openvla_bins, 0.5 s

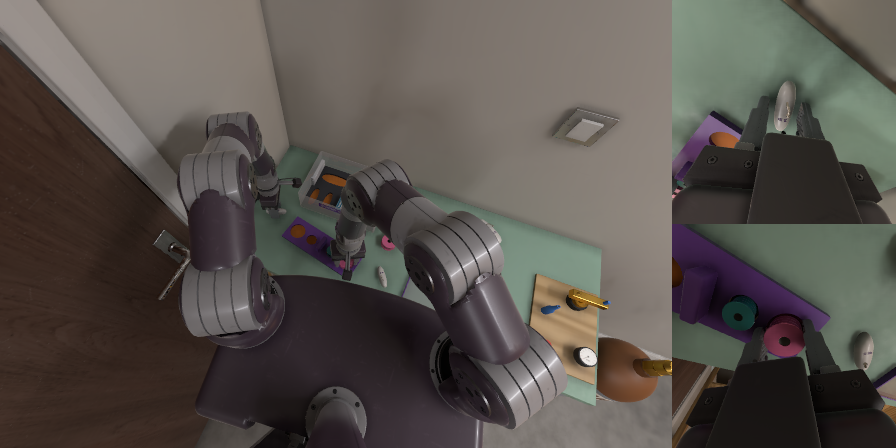R 31 115 958, -2 45 89, 99 -10 8, 46. L -205 -49 1045, 0 48 87, 1 -87 48, 37. Base. Camera 1716, 0 -44 -90

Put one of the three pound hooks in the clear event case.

128 126 123 127 127 128 155 128 125 123 128 128 128 0 128 128 128
